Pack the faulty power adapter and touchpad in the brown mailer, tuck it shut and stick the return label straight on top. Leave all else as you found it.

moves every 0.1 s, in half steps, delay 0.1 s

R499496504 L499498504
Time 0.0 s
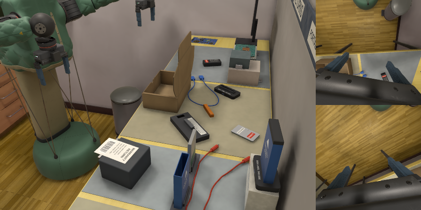C532 R389625504500600500557500582110e264589495 L479608631500600500557500582110e474571756

hold
B503499501
B506498502
B510497503
R502500500 L502500500 B513496504
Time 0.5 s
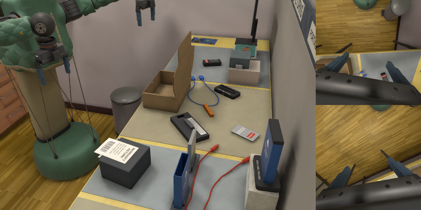C532 R391625504500600500557500582110e267589493 L480608630500600500557500582110e475571755

B516496505
B518495505
B521494506
B524493508
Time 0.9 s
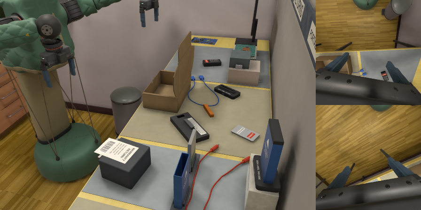C532 R398625499500600500556500583110e274589487 L485609627500600500555500583110e479571752

B526492508
B528492508
B530492509
B532491510
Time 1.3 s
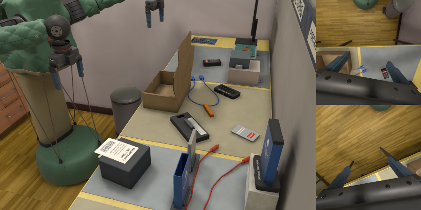C532 R410625493500600500553500585110e287589477 L494608623500600500553500585110e485571747

B534490511
B535490511
B536490511
B536490511
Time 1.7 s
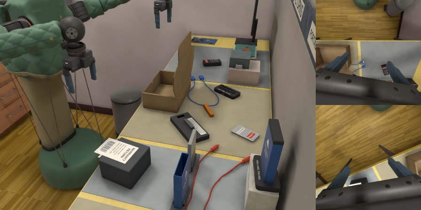C532 R425625485500600500551500586110e303589465 L505608618500600500551500586110e492571742

B537490511
B537489511
B536489511
B536490512
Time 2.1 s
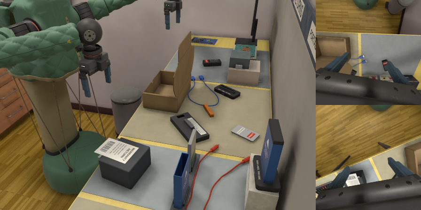C532 R442625477500600500548500588110e320589454 L517608612500600500548500588110e500571736

B535490511
B534490510
B533491510
B531492510
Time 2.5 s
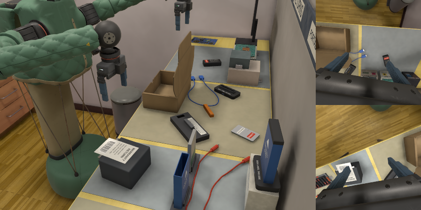C532 R460625469500600500545500589110e337589443 L530608607500600500545500589110e508571731

B529492509
B527492508
B525492508
B523493507
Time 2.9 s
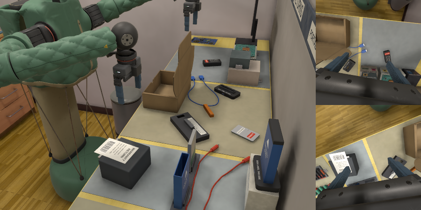C532 R471625465500600500543500590110e350589435 L539608604500600500543500590110e515571727

B521494506
B518495505
B514496505
B511497504
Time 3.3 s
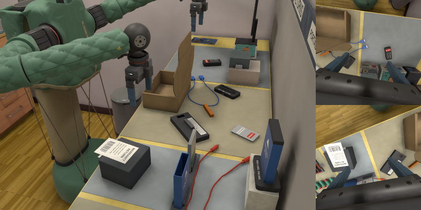C532 R480626461500600500541500591110e359589430 L546608601500600500541500591110e519571724

B508498503
B505499501
hold
hold
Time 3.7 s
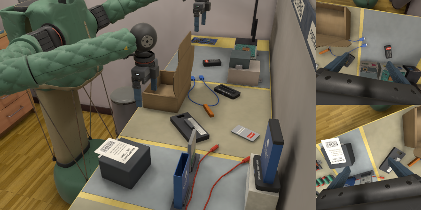C532 R484625460500600500541500591110e362589428 L548608601500600500541500591110e520571724

hold
hold
hold
R511502504500502500500 L501504506500498500500
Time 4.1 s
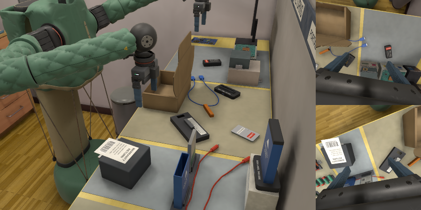C532 R483625460500600500541500591110e362589428 L548608601500600500541500591110e520571724

R525506506 L504508511
R552514507500506500500 L509518519500494500500
R573520509500508500495 L517528525500492500495
R592526512498510500500e600496517 L522540535500488500500
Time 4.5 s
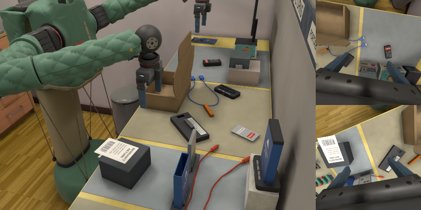C532 R491628461500600501544500590110e371589429 L549611603500600501538500592110e520573726

R602530512498510500494e607498522 L525546540498486500488
R604530512500512498500e608500525 L526550542498486500500
R603532510500512498495 L528554546500484500493
R603530510500512498500 L528556546500484498500
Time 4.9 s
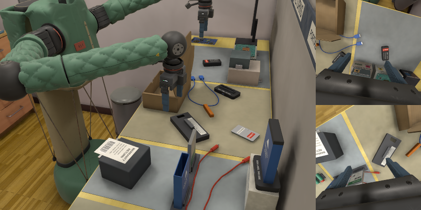C532 R512635463499600501551500586094e391588434 L555622611499600500529500596091e519579733

R604532512500512498494 L528554546500484498492
R603530510498512498500e611512543 L528554544500484500500e495526519
R603532510498512498495e615512551 L528554544500484500493e497526517
R603530510500510498500e611516555 L528554542500484500500e500526510
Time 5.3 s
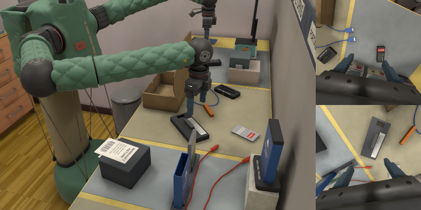C532 R534642465499600500558500582083e411590442 L562634620500600500518500598076e516585739

R603532508500512498497e614522561 L528554544500484500497e498528513
R601532508498512498500e614524567 L528554542500484500500
R603532508498512498500e619528576 L528554542500484498500
R601532508500512498500e616532583 L525554538500486498500
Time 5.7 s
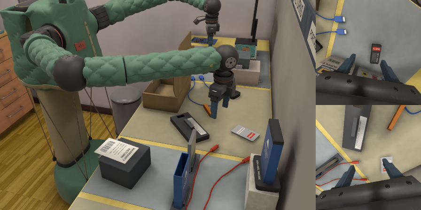C532 R556649467499600500564500577080e432593454 L568646629499600500506500600073e514590745

R597534507500510498500e613538590 L522554535500486500500
R580540506500508498500e601540586 L517552527500488500500
R563550503498508498500e583542579 L514548520500492498500
R536554500e561544558 L506540511502496498500
